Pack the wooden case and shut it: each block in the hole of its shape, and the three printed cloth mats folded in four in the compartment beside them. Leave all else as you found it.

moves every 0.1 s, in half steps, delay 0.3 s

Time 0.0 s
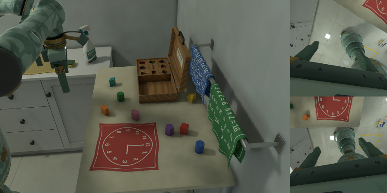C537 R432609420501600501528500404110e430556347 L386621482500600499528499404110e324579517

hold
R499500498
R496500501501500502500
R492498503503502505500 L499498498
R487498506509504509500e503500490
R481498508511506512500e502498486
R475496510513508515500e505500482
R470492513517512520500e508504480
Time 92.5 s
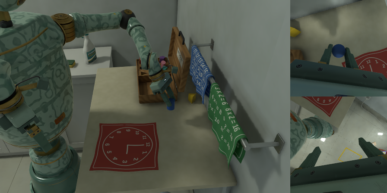C537 R425617363512598512572500431110e363579313 L525674470544586476453500412035e474603545

L472492586
L472496586
L472498586
L474498584
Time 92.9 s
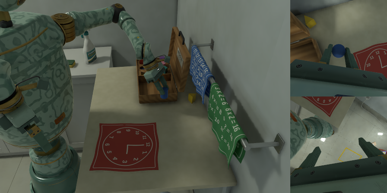C537 R425617363512598512572500431110e363579313 L518671489544587476453500412035e460600560

L474500584
L471500584e425488533
L472500586e424492527
L473500583e429492521
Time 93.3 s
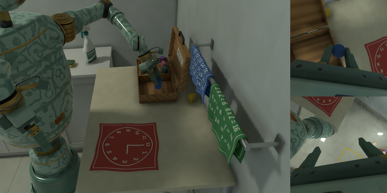C537 R425617363512598512572500431110e363579313 L512671507544587476453500412035e444597571

L473500583
L472498586
L472500586
L474500584
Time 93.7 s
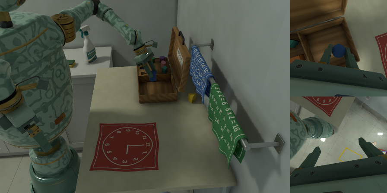C537 R425617363512598512572500431110e363579313 L505671526544587476453500412035e427594577

L474500584e448498502
L471500584e447508501
L473500583
L475500583
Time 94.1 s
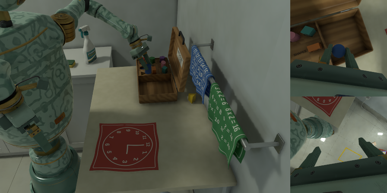C537 R425617363512598512572500431110e363579313 L499671545544587476453500412035e414591578

L481506577
L487514568
L495522552502500499500
L499530537
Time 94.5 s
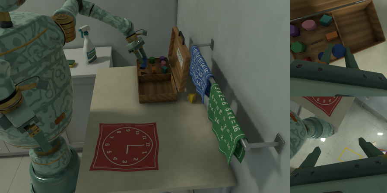C537 R425617363512598512572500431110e363579313 L493671563544587476453500412035e404593578

L502532523
L501528512
L499520506
L498514501
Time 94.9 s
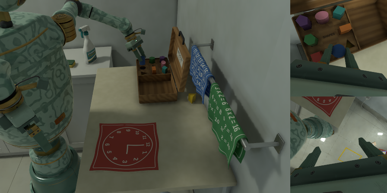C537 R425617364512598512572500431110e363579313 L491676575544587477453500412035e403597578

L500506500
hold
hold
L499500498
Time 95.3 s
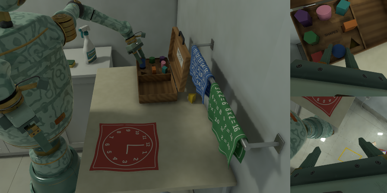C537 R425617363512598512572500431110e363579313 L491681577544587477453500412035e405599578

L499502498
L499504498
L499506498
L499508498
L500512500
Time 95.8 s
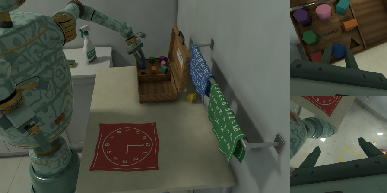C537 R425617363512599512572500431110e363579313 L491682576544587477453500412035e405599578

L500514500
L500514500
L500510500
L498508501
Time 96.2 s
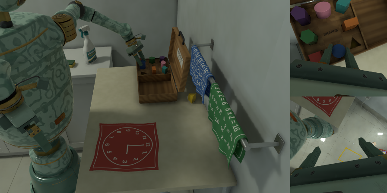C537 R425617363512599512572500431110e363579313 L491684576544587477453500412035e406600578

hold
hold
hold
hold
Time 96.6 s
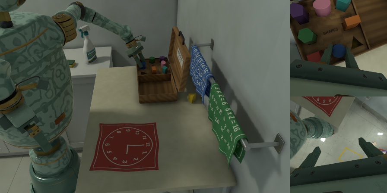C537 R425617363512599512572500431110e363579313 L491687576544587477453500412035e407601578

hold
L500500497
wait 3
L500498500500500500510
L500498500500500500509
hold
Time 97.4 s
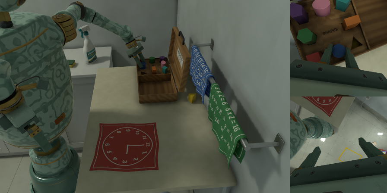C537 R425617363512599512572500431110e363579313 L491687576544587477453500412035e407601578

hold
L498500501
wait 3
L500494500e493506500
L499486498e494502499
L498474494
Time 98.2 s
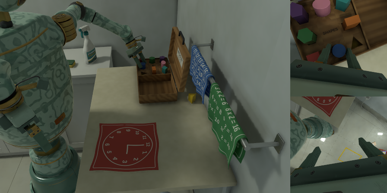C537 R425617363512599512572500431110e363579313 L491687576544587477453500412044e407601578

L496464491
L491456480
L486450466500502500500
L483452451501504502500
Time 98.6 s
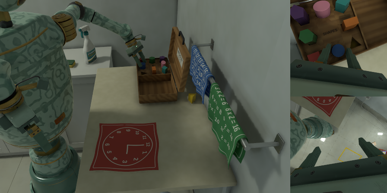C537 R425617364512599512572500431110e363579313 L491683576544587477453500412044e405600578

L482460437504508502500
L483474427505514504500e494472499
L484484421506518505503e507480500
L487492419509522506500e523484501
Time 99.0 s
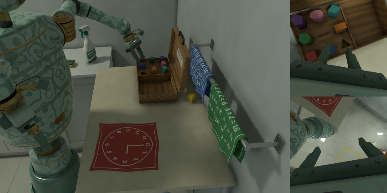C537 R425617364512599512572500431110e363579313 L488673569543587477452501412044e400593578

L489496415509524506500e533488501
L491498414509524506500e540492501
L491498414510526508500e546500502
L489498415510526508500
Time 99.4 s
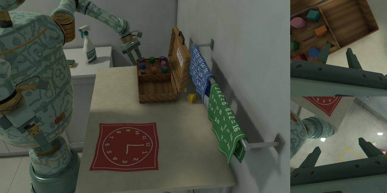C537 R425617364512599512572500431110e363579313 L485669552537590477441504419047e402588578

L489498415512526506503
L489498415512524506500
L490498416510524508500
L490498416509526506500
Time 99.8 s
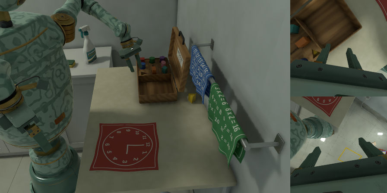C537 R425617363512599512572500431110e363579313 L484668533528593478427506432047e412587578

L489498415509526506500
L490498416510524508500
L490498416510524508503
L489496415512526506500
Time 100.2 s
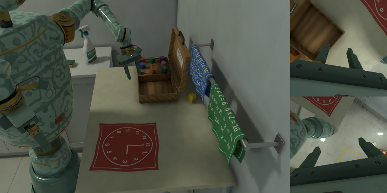C537 R425617363512599512572500431110e363579313 L482668514520596482415508448050e428590576

L490496416512526506500
L490498416509524506500e590530434
L490496416509524506500e588522423
L491496418512526506500e586516413
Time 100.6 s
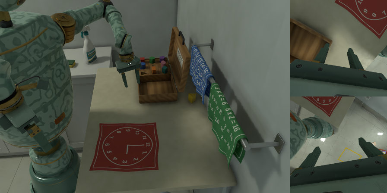C537 R425617363512599512572500431110e363579313 L480668495512598487406507466053e449597568

L490496419512526506503e577514407
L490496426509522506500
L492498440506518505500
L495498457505512504500
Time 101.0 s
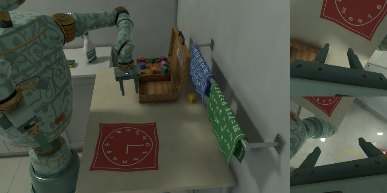C537 R425617364512599512572500431110e363579313 L478667477505600494401504485053e469603551

L498498472503508500500
L498500487
L498500497500502500500
hold
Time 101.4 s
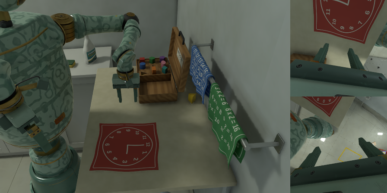C537 R425617363512599512572500431110e363579313 L477667463500600500400500499056e480605535

hold
hold
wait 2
L499498498 B500500502
L499498496500502500500 B500500504
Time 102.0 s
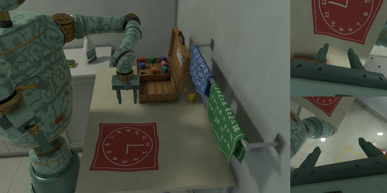C537 R425617363512599512572500431110e363579313 L477667461500600500400500501056e481605533

L501500494 B500499505
L503500493500502500500 B500499507
L500500490500504500500 B501499509
L501498487500504500500 B501498510
L502500486500504500500 B501498512
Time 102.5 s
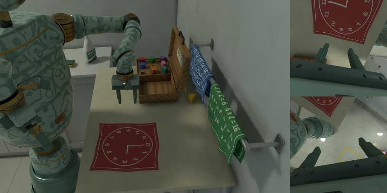C537 R426617364512599512573500432110e364579312 L476667462500600500400500501056e480605533

L501500484500506500500 B500498514
L501498484500506500500 B500498515
L503498483500506500500 B501498516
L502500479500508500500 B501498517
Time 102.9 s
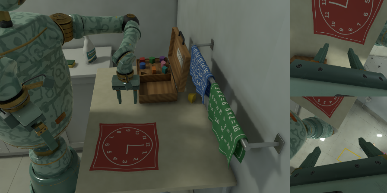C537 R429617365512599513575500434110e369579311 L477667461500600500400500500056e479605533

L502500479500508500500 B501497519
L501498477499508498500 B501497520
L501498477497508500500 B501497521
L503500476498508501500 B501497521
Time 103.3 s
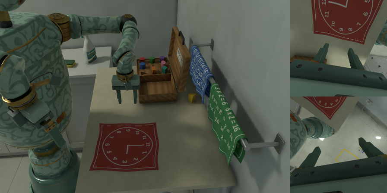C537 R433617366511599513578500438110e376579310 L477667461500600500400500501056e476605533

L504500475500508500500 B501497523
L503498473500510500500 B501497523
L502498474500510500500 B502497523
L502498474500510500500 B502497523
